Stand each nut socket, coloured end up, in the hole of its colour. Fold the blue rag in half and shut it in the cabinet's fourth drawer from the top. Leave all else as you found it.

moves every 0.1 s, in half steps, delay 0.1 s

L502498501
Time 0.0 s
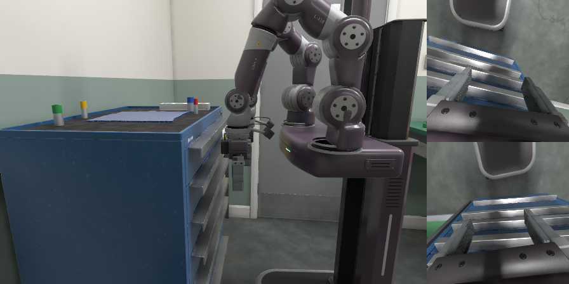C513 R527574494499600500496500400094e556455505 L516573431501600500496500400094e547453426

R502496501 L500494500
R502484501e502486501 L500486500e500486500
R502472501e498472499 L502474501e497474501
R500462500e498462499 L502462501e500462500
R501452498e505456503 L502450501e507456499
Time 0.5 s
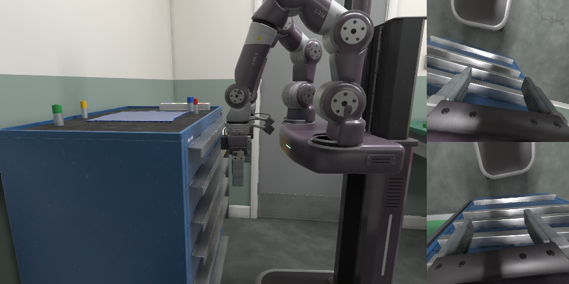C513 R527570494499600500496500400094e556452505 L516569431501600500496500400094e548450426

R503448499e510454503 L503448499e508452497
R502452501e504456502 L503454499e503456499
R500458500e498458499 L500458500e498460499
R500460500e498460499 L500458500e497460501
R500458500e498458499 L500458500e497458501
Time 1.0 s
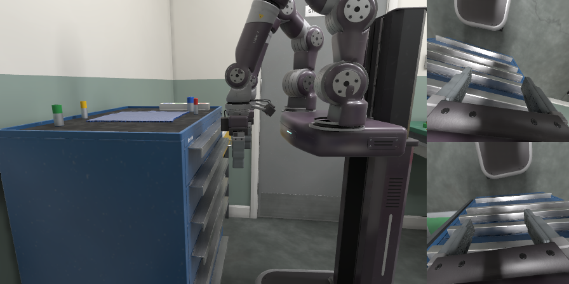C513 R527557494499600500496500400094e557440506 L516556431501600500496500400094e549439426

R502456501e500456500 L502456501e500458500
R502458501e500458500 L502458501e500458500
R500458500e500458500 L502458501e500458500
R500458500e500458500 L500458500e500458500
R502458501e500458500 L500458500e500460500
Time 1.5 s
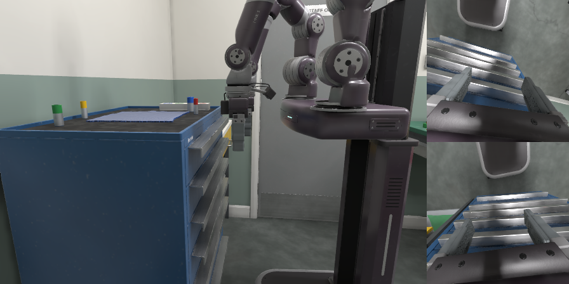C513 R527546494499600500496500400094e557429506 L516545431501600500496500400094e549427426

R502458501e500460500 L502460501e500460500
R501464498e496462498 L502464501e496462500
R501476498e489470495 L503474499e488470501
R502488501
hold
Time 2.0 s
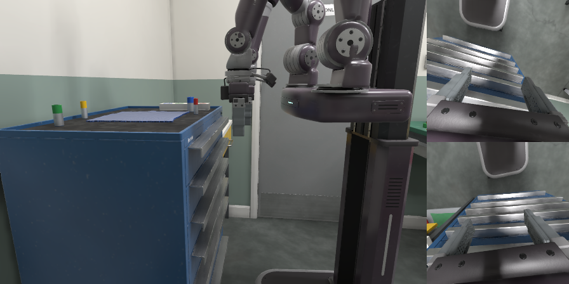C513 R527537493499600500496500400094e556419505 L516536431501600500496500400094e548417426

L500498500
hold
hold
R500470500500506500466 L502472501501500503466
R498438499499512502500 L500442500499498506500
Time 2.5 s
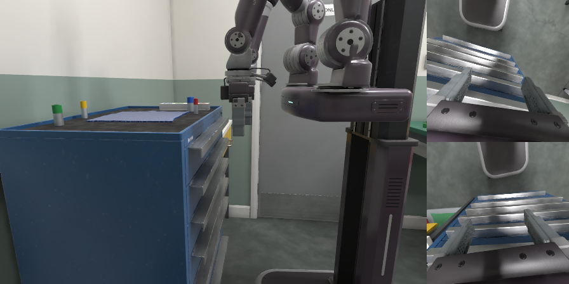C513 R527536494500600500496500400094e556418505 L516536431501600500496500400090e547417426

R501412498499516502500 L502416501500498509500
R503398504499520502500 L497402501502498510500
R506398523499524502500 L473406495502496510500
R509412549499528502500e546482521 L445422488501496512500e512464495
R511446580501526503500 L416452480501496512500
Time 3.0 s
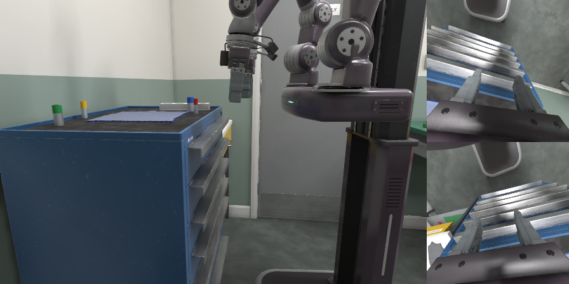C513 R528512497497600499477498403060e574408513 L512513430491600501498501400060e565408423

R514476601500524504500e539468511 L395480477499496511500e469498500
R519490610503524504500 L392492475498496513500
R522492612505524503500 L394494476498498513500
R524494613507522504500e513502496 L393494473498498513500e425512494
R523494615507522504500e506502487 L393492473498496513500
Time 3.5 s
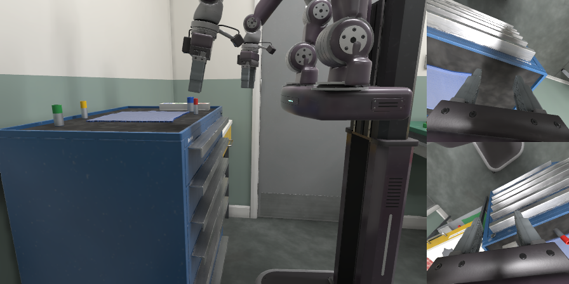C513 R533507524493600500456497410060e585403515 L485508424481598501501501400060e553408422

R523496615508522502500e493502492 L392494475498496513500
R523496615508524502500e481502502 L392494475500496513500
R523494615509524500500e470498514 L392492475499496515500
R526494614509522500500e467500526 L393492473497496514500
R526494614507522499500e468500538 L393494473498498513500
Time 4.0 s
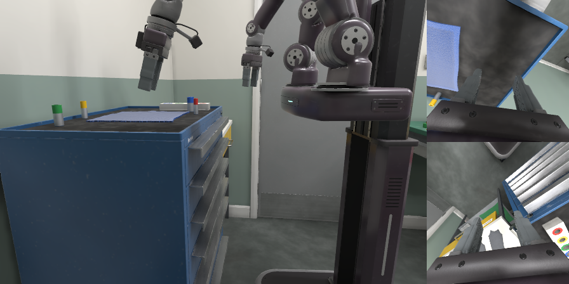C513 R538505554491599506439499421060e582403516 L456507417471596499505500400060e535416420

R525496611506522501500e470504546 L393494473498498513500
R522496594505520503500e478506543 L395492474497496514500
R519496570504514502500e487506536 L398492476499496515500
R512496539502508501500e492504521 L414494479501496512500
Re496502507 L437496482500498509500
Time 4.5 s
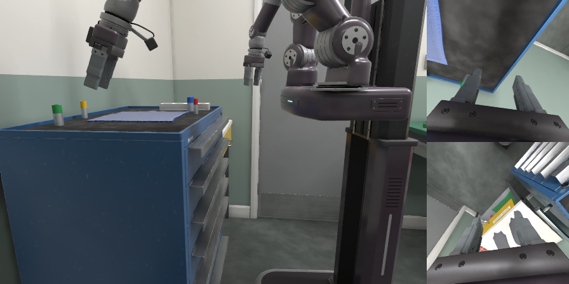C513 R543504578490599509427499432060e576404526 L428505411462592497507500400060e518429417

L465498489
hold
hold
hold
L501498498
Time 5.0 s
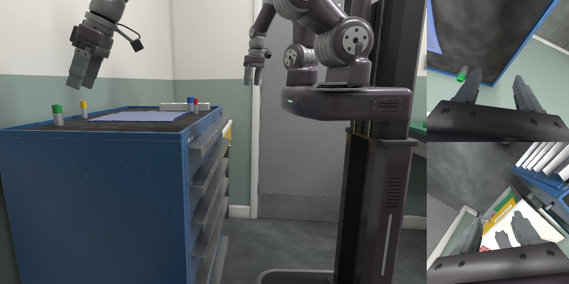C513 R544504578490599510426500432060e575404527 L421505409459591497508500400060e512436416

hold
hold
hold
hold
R503498499 B504499497
B516498490
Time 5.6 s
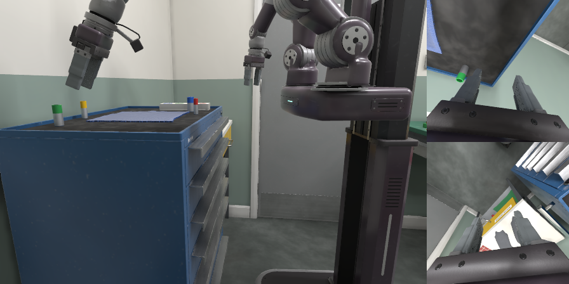C513 R543504578491599510426500432060e575404527 L421505409459591497508500400060e512436416

B531495481
B542493474
B545492472
B540493476
B526496484
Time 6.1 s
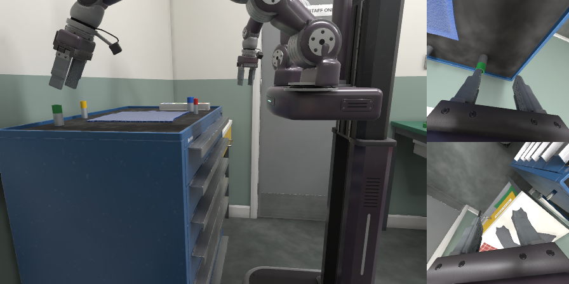C513 R535504585491599511422500438060e563404532 L401506425459591500500500400060e492436426

hold
hold
hold
hold
hold
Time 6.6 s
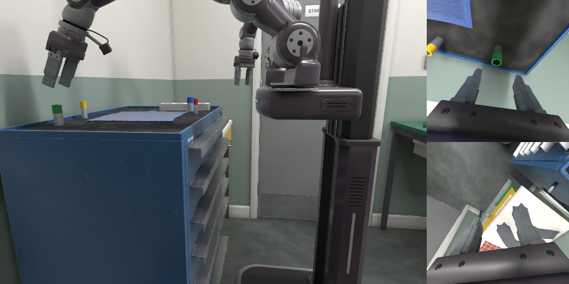C513 R534504588491599511420499440060e559404534 L395504432458591501498500400060e486435430

hold
hold
hold
hold
hold
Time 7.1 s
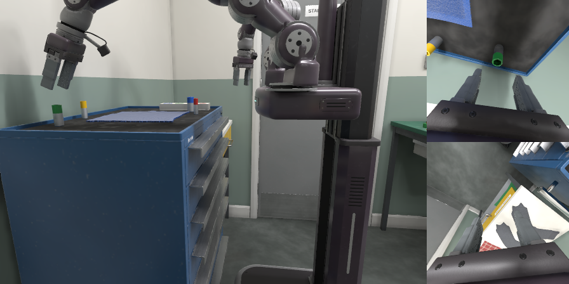C513 R532504588492599511420500440060e559404534 L394505432459591501498500400060e485435430

L492518503
L486534506
L488542505
L492542503
L497542501
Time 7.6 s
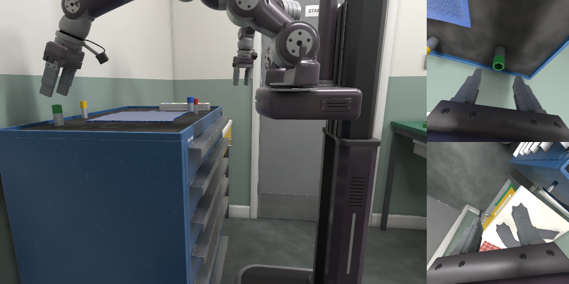C513 R532504588492599511420500440060e559404534 L391512433459591501498500400060e482440431

L502542501
L502538501
L501532498500500500460
L501520498500500500460
L503508499500500500460
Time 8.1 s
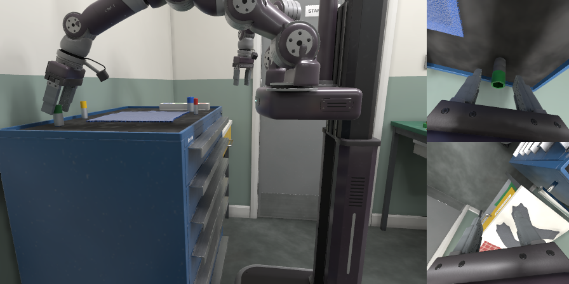C513 R532504588492599511420500440060e559404534 L391523433459591501498500400049e480445431

L503500499500500500477
hold
hold
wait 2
L505472503499506502500
L511446510497512501500
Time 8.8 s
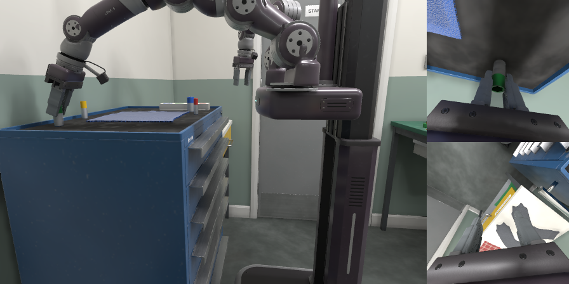C513 R532504588492599511420500440060e559404534 L391523433460591501497500400023e479446431

L526440538497516501500
L546452568496520500500
L557470587496522500500
L561488593498520499500
L562498594501520498500
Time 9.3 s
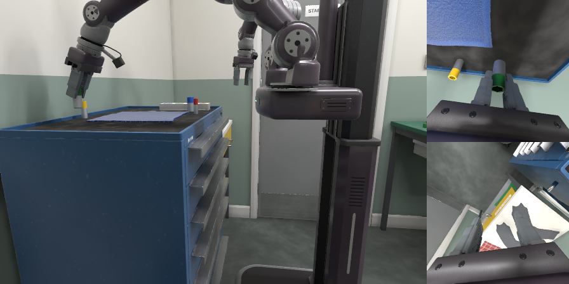C513 R532504588492599511420500440060e559404534 L401512449459591505480496402023e487434436

L564498595501522498500
L563496597503522499500
L563496597503520499500
L564498595501520498500
L564498595500522500500
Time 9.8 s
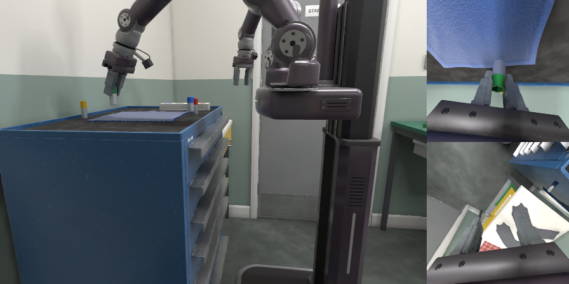C513 R532504588492599511420500440060e559404534 L417512474461591513462497407023e497426446

L562496596503522499500
L562496596503522499500
L564498595503522499500
L564498595503520499500
L564496595503520499500
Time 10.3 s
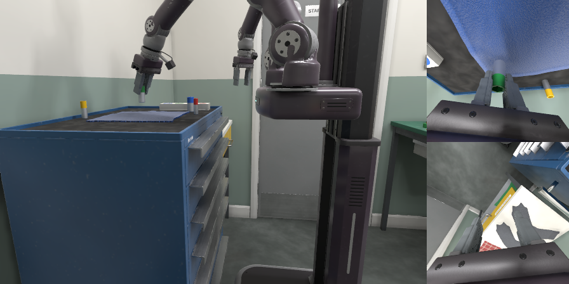C513 R532504589492599511420500440060e559404534 L434512500465591521445498417023e505424456

L564496595503522499500
L566496596503522499500
L564496595503522499500
L564496595503522499500
L562498591503520499500
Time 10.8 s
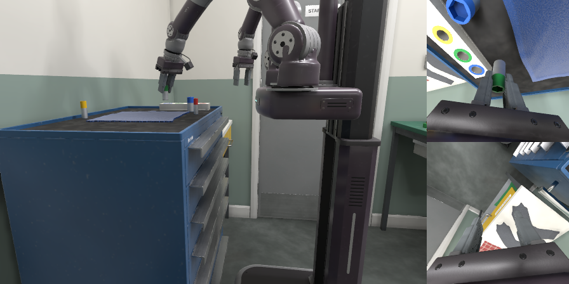C513 R532504589492599511420500440060e559404534 L451512526470591528430499429023e511424466

L551508573501516498500
L534514548503512499500
L517510524
L506502505
L503498499500500500500
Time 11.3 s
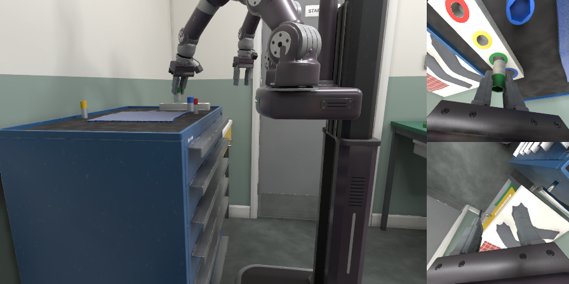C513 R532504589492599511420500440060e559404534 L460514540474591532423500437023e514428474

hold
hold
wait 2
L502496496
hold
L502496496
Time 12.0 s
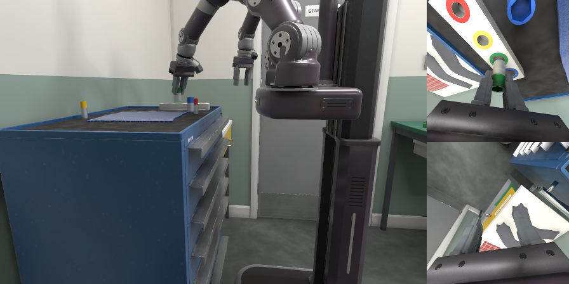C513 R532504589492599511420500440060e559404534 L460514540474591532423500437023e514428474

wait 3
L505500498
L506504501
L504508500
L504510497
L502510496
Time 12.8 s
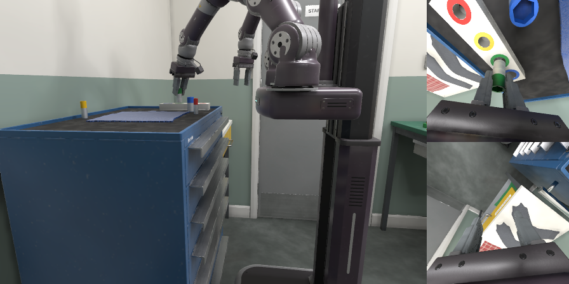C513 R532504589492599511420500440060e559404534 L461515540474591532423500437023e514429474

L501508498
L501508498
L502508496
L502510496
L502510496
